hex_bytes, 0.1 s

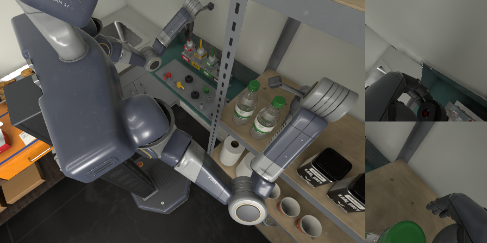R 314 514 309, 0 100 0, 58 0 81, 96, tips 15 -12 123, 21 106 124, 4 106 125, -13 107 122, -28 104 102. L -13 654 929, -1 100 0, 34 0 -94, 38, tips 16 -16 124, 24 -71 125, 6 -69 125, -10 -42 56, -22 -42 51. Base. Camera 1744, -6 87 49, 100 7 0

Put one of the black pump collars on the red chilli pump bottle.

8008008008008008000008008008008008008008008008008008008008008008008017FB81D800800800C11800800800800800800800800800800800800800800800800800800
